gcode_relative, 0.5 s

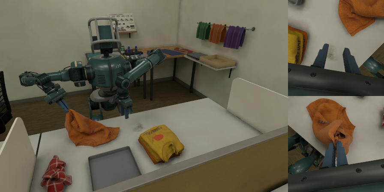R 336 -302 175, 36 44 -82, 77 -63 0, 6. L 450 12 135, -1 1 -100, -95 -30 0, 35. Base. Camera 1300 -179 706, -83 31 -46, 35 94 0

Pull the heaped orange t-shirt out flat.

T1 G91 G1 X-15.8 Y-19.4 Z-40.3 A-0.1 B0.2 C0.0 S7.3
T2 G91 G1 X10.2 Y-40.0 Z-21.1 A0.0 B0.0 C-3.0 S35.4
